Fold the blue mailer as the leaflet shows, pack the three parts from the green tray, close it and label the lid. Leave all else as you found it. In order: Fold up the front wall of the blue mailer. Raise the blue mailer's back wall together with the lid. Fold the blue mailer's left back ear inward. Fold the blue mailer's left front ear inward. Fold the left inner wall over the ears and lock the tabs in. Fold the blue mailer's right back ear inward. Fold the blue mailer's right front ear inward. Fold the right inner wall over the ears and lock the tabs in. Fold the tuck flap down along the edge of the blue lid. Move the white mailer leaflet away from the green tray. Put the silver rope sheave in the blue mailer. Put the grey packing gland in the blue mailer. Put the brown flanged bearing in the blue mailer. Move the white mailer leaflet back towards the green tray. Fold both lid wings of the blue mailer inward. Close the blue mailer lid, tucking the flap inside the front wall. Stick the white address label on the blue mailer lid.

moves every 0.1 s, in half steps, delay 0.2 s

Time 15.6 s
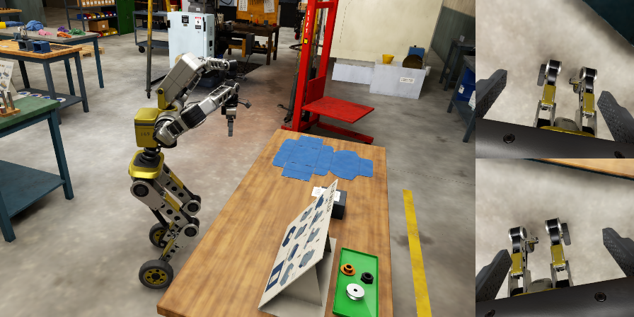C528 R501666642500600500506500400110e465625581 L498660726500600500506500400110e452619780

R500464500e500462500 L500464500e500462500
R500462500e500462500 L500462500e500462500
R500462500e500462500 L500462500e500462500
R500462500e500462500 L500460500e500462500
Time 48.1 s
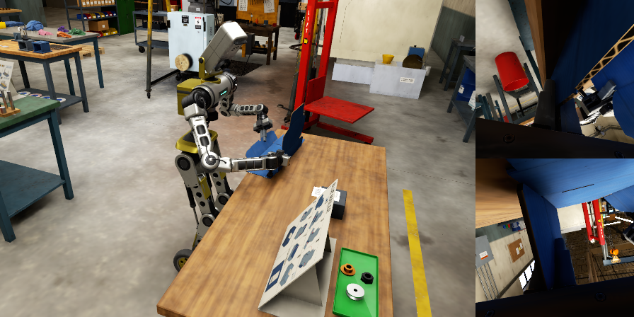C528 R575705655544525586411499546002e480687596 L551708704501562422577449460003e493693793

L529498484532498567500e620494437
L527500483532498562500e599490434
L522500486525500548500e575482454
L516500489514500528532e550478481
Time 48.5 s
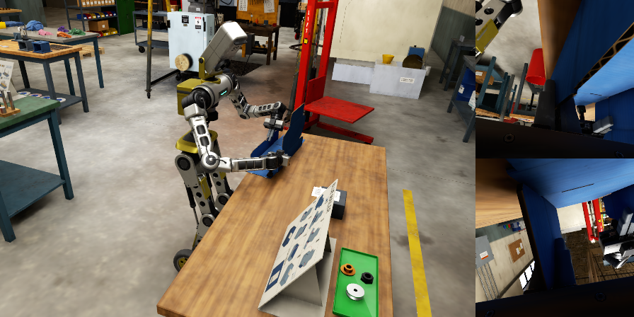C528 R576705655544525586411499546002e480687596 L557707701466572440589504454003e524693783

L519500491499498502500
R499508502 L527500488488498482500
L535502485485500476500
L540506483486502478500
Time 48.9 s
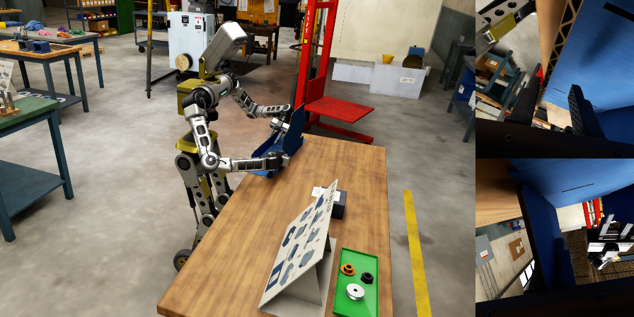C528 R576705655545524586411499546002e480688596 L561707699456571445587519455035e535689777

L536508483490500487500
L524506486
L513504490
hold
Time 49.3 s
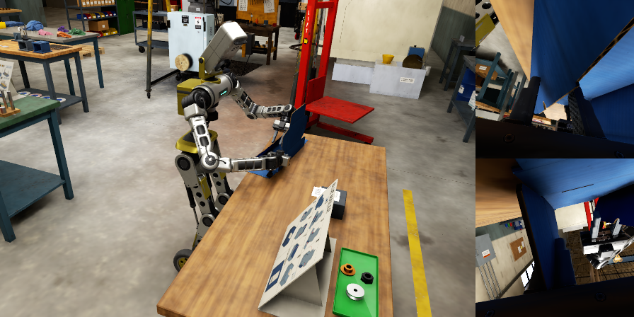C528 R576705655546524586412499547003e480688596 L568708696464571440588505453035e536690776

L504500495
hold
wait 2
L501500498499500497515
L484494506
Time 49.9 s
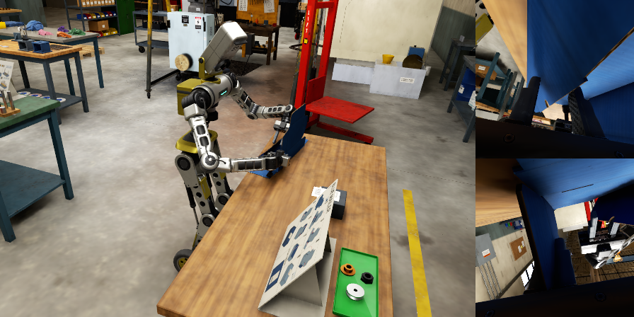C528 R576705655546524586412499547003e480688596 L568708696464571440588505453035e536689775

L467490516497502497500
L462488522492514488500
L465488526488530473500
L479484523480550456500
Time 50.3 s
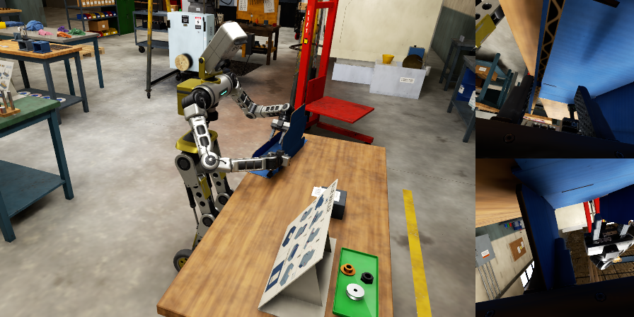C528 R576705655545524586412499547003e480687596 L564706698465571439587501451051e534690778

L494480519472564444500
L501478518470570439500
L502478516472570440500
L502478516472570440500
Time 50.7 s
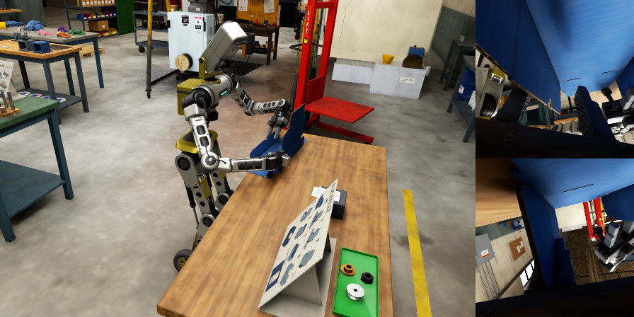C528 R576705655545524586412499547003e480688596 L560703703467573440556464425050e531688784

L502478516470570439500
L502478516470570439500
L502478514471570437500
L502478514471570437500e495494511
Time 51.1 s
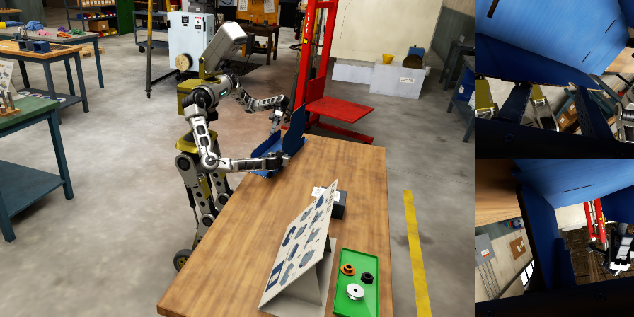C528 R576705655545524586412499547003e480688596 L560698707470575441489436424050e531685788

L504478515472570440500e494496508
L515482520473566442500e496494509
L528486526473560447500e500492509
L550494535476554455500e507492503
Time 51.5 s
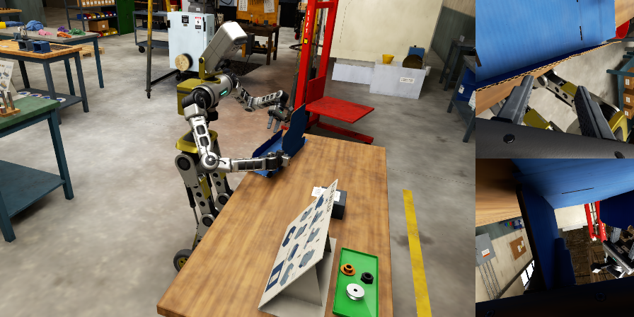C528 R576705655546524586412499547003e480688596 L561693710474575439427443462050e531683790

L568500543478548462500
L582506547480542467500
L589508550482538470500e538470499
L593510552482538470500e545462496
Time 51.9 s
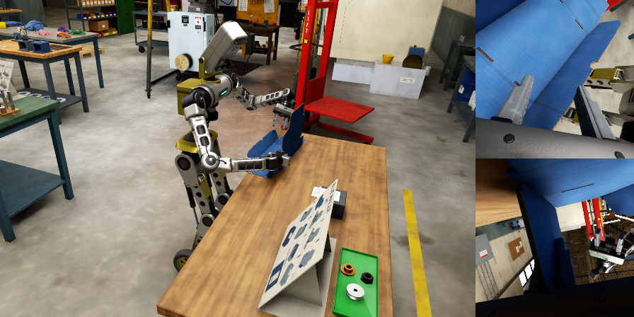C528 R576705655544524587411499546002e480688596 L573692718473572436405468504050e532681791

L594510550482536470500e550460485
L588516532485530476500e554468467
L582524512489524480500
L573536478493516486500
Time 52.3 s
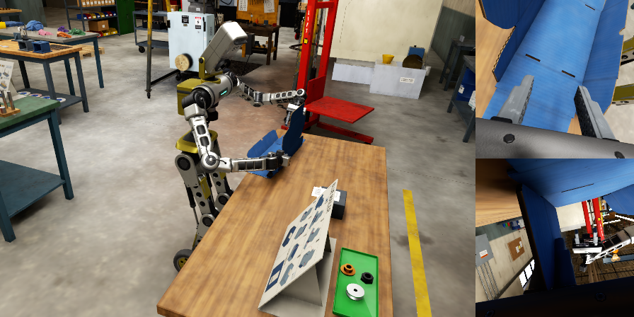C528 R576705655544524586411499546002e480688596 L593694729470569434406491533050e542674789

L562542449
L545538448501502498500
L530526463
L515514480501500498500
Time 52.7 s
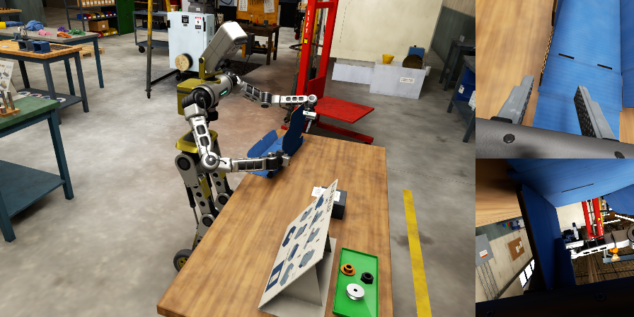C528 R576705655544524587411499546002e480688596 L608701724468567433410500543050e554670775

hold
hold
hold
L497512488
L492524474
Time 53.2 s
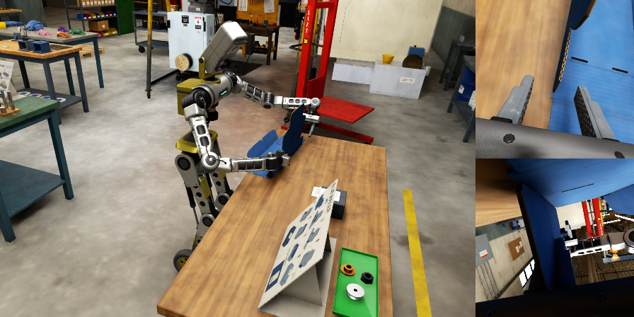C528 R576705655544524587411499546002e480688596 L611703720469568433410500543050e557668769

L482536461
L476544456500502500500
L467536475
L462520503
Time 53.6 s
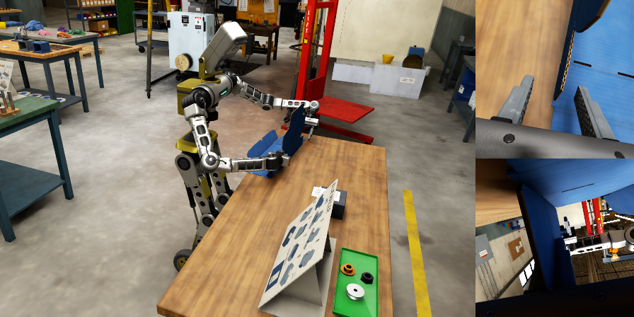C528 R576705655544524587411499546002e480688596 L609708715469568434410500543050e556672767

L457508523
L457502527
L457500518
L456498507
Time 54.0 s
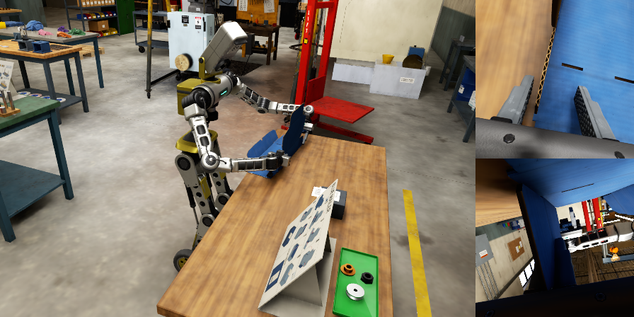C528 R576705655544524587411499546002e480688596 L600713714468568434410501544050e549678772

L455498493
L455498482
L459500475
L463500470499500502520
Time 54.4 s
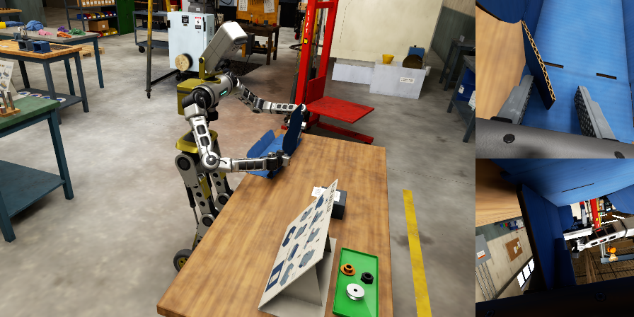C528 R575705655543524587410499544003e481687596 L591713716469568434410501543050e542681780

L466500468e489508506
L471500467500502500525
L477502468
L484502467
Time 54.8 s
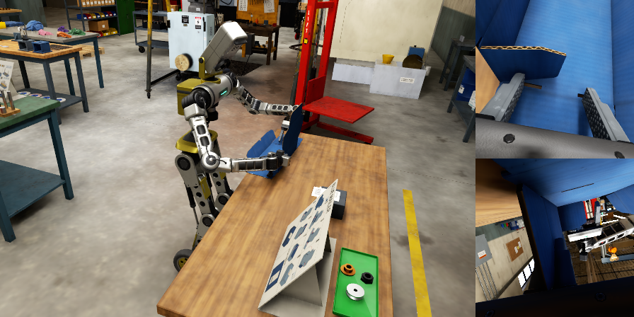C528 R575705655543523587411499545003e480688596 L582713710469568433410500543071e538684782

L491502472
L498500475
L503500477
L506502481
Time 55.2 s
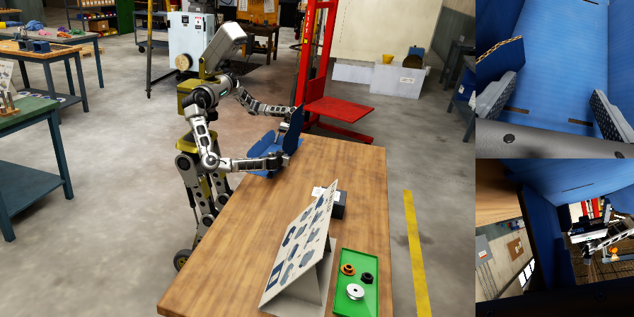C528 R575705655544524587411499545002e480688596 L578713703468568434410500544090e537686780

L506502487
L506502492
hold
hold
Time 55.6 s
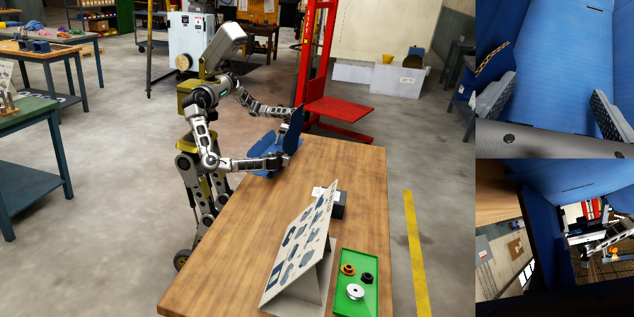C528 R575705655544524587411498545002e480688596 L579713699468568434410500544090e539686777

hold
L500500500500500500480
L500500509
L501498518
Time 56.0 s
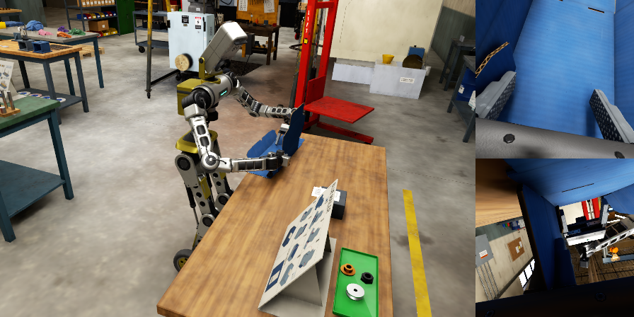C528 R575705655544524587411499546002e480688596 L579713699468568434410500544090e539686777

L499492532
L498482545503500499510
L498460554506502496500
L496440559509504495500
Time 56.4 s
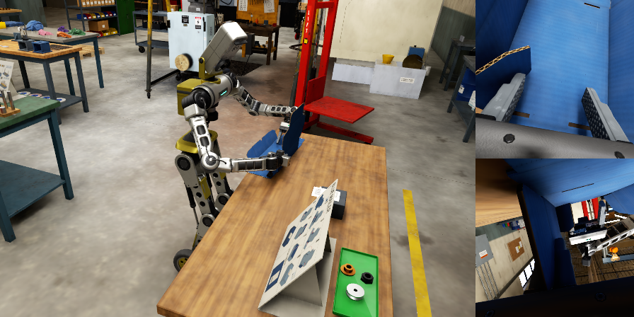C528 R575705655544524587411499546002e480688596 L579711706468569434410501544071e537684782

L485438563511504496500
L473450567510504498500
L454474574507504499500
L440494576505502498500
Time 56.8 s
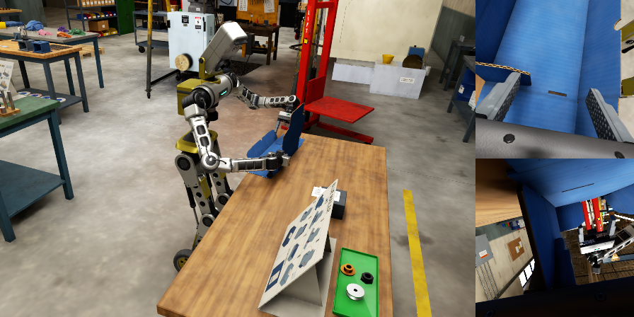C528 R575705655544524587411499546002e480688596 L577700718470574440411501546080e537679790

L437502573503500497500
L440504567503500497500e426472555
L441512564504502500500e422490538
L442524562504500500500e420502524
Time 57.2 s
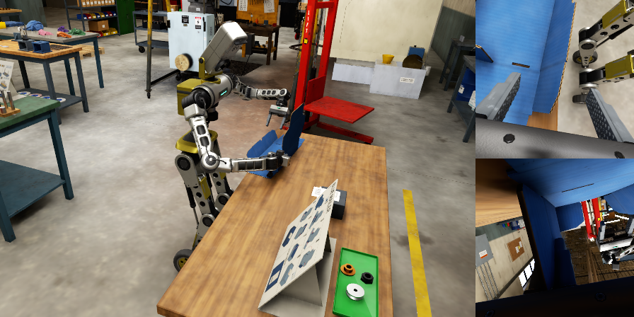C528 R575705655544524587411499546002e480688596 L564698734471577443411501546080e524670806

L454538541504500500500
L474552510
L493544495
L499522497
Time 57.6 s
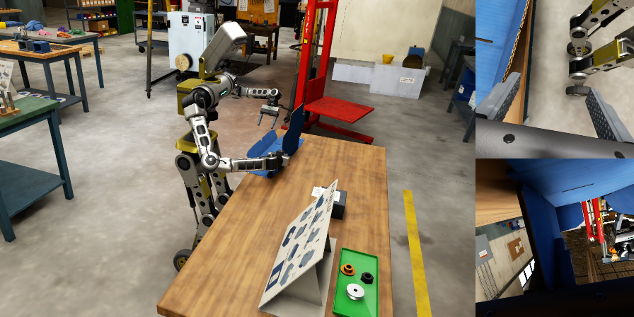C528 R575705655544524587411499546002e480688596 L553704745472579445412501547080e508669811

hold
hold
L501502498
L498508495
L494516489
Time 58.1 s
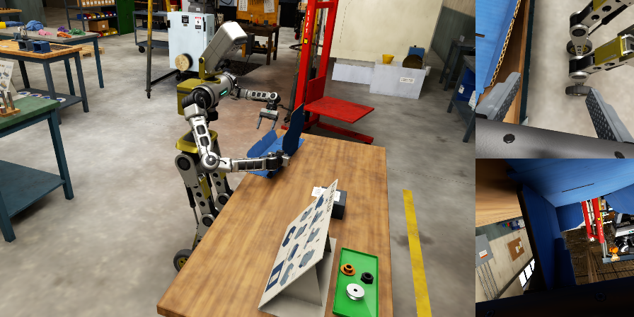C528 R575705655544524587411499546002e480688596 L552708744471579445412500547080e506671811

L493526482
L498532475
L520522474
L543504477
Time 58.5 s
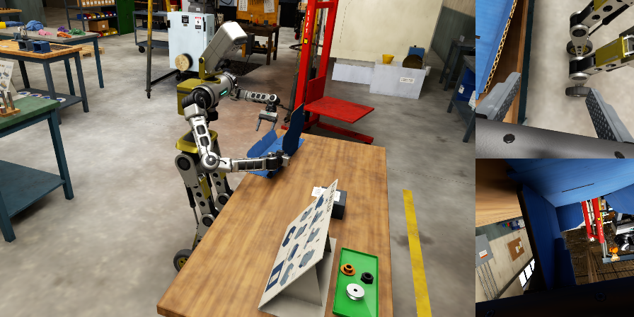C528 R575705655544524587411499546002e480688596 L551712742471579445412500547080e506673810

L556492477
L556488472
L546488466
L532490462498498499496
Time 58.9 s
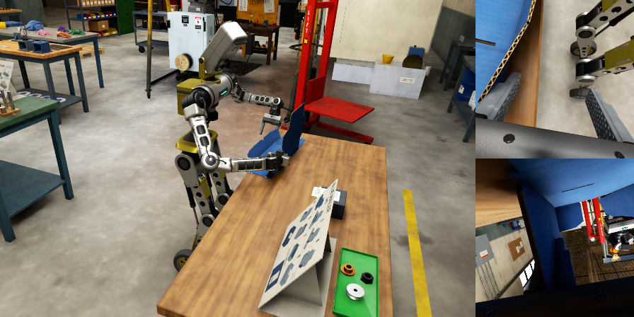C528 R576705655544524586411499546002e480688596 L559714736471579445412500547080e515675806

L520492461
L510494457
L504494456
L497496457500500500480
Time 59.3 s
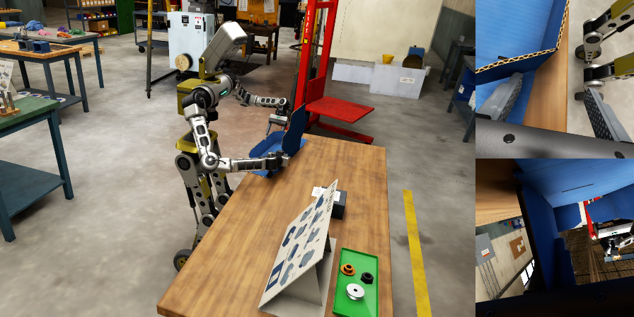C528 R576705655545523586412499547003e480688596 L566711727471578445411500546075e525679798

L492500459
L489502460500500500475
L489506465
L490508467
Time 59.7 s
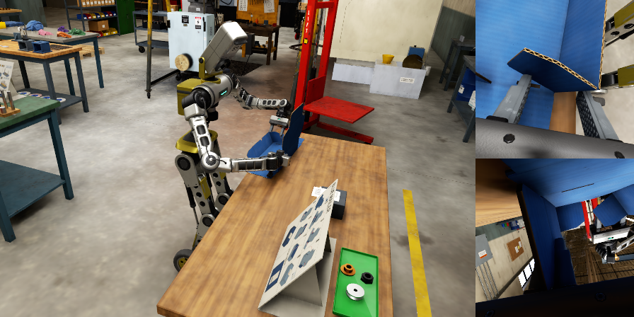C528 R575705655544524587411499545002e480688596 L566711719471579445411500546056e527682794

L492508474
L493508482500500500490
L492506488500500500486
L493504490
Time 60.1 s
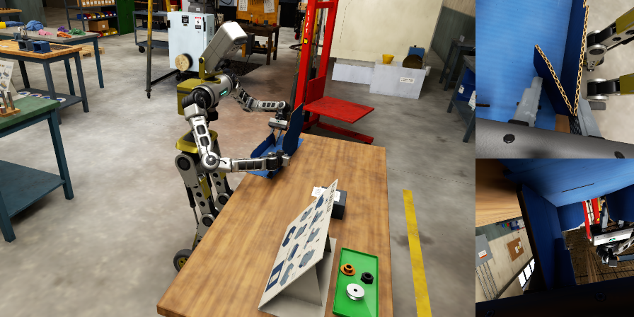C528 R575705655544524587411499545002e480688596 L564712712471579445411500546030e528684791

L496502494500500500497
L497502497
hold
hold
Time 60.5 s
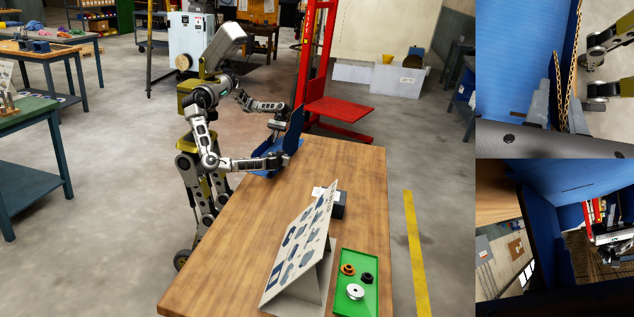C528 R576705655544524587411499546002e480687596 L562712710472579445411500546014e528685790

hold
hold
L500500500500500500503
hold
L500500500500500500497
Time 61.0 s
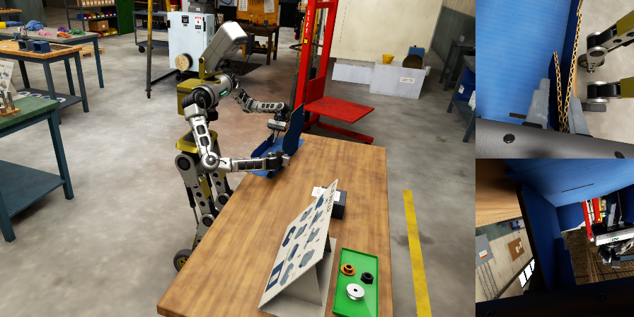C528 R576705655544524587411499546002e480687596 L562713710472579445411500546016e528685790

hold
hold
hold
L502502501500502500536
hold
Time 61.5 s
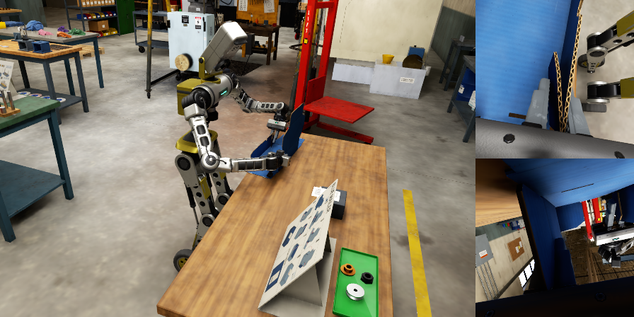C528 R576705655544524587411499546002e480688596 L562713710472579445411501546014e528685790

hold
L501500498
hold
hold
hold
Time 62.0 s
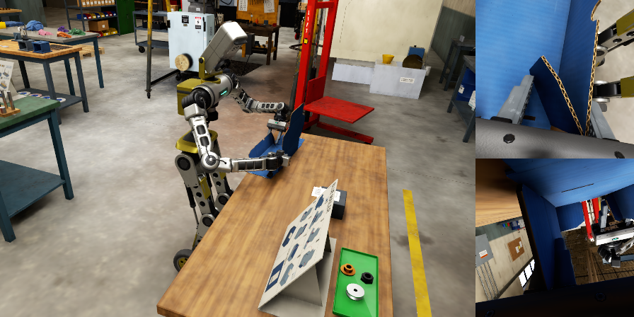C528 R576705655544524587411499546002e480688596 L562713710472579445412501547051e528685790

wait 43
L503488503499498502500
L507464510499496502500
L512436516497494501500
L516412522496492498500
L524410530490492489500e502474525
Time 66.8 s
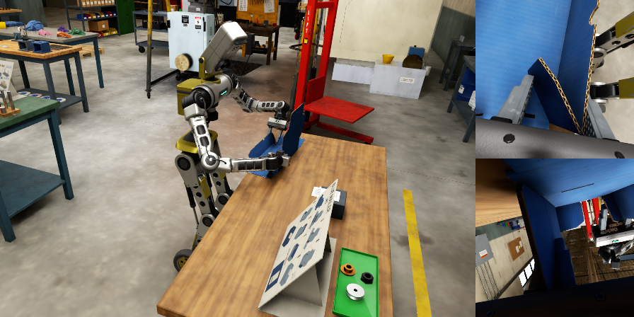C528 R576705655544523587411499546002e480688596 L563709711472578444411500545050e529684791

L530424537481494474500e478480534
L535446544474496456460e445494539
L543466547465500436460e413522529
L547478551461502424460e392550503
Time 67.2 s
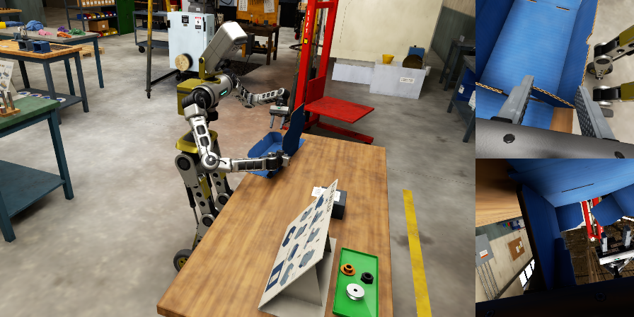C528 R576705655544524586411499546002e480688596 L568691718483575436409513539050e528678797

L547482558461500419483e392566472
L545488561474496421500
L541500562493490422500
R497506501 L536510562514482428500
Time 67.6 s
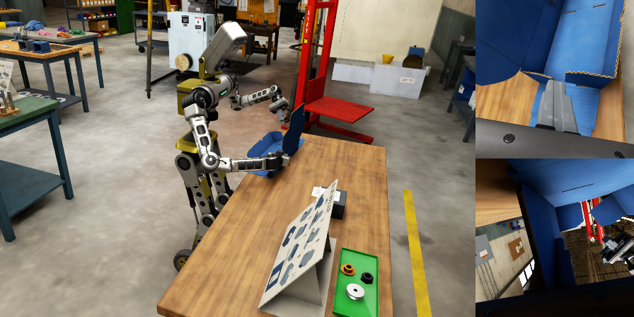C528 R576705655544524586411499546002e480688596 L577684729519553417432568528000e507687798

R498504499501500498500 L533522563535472437500
R497500497503500497500 L531528564550464441500
R498496495507500494500 L526530566555458444500
R498490495510500493500 L517538560561466450500e430516450
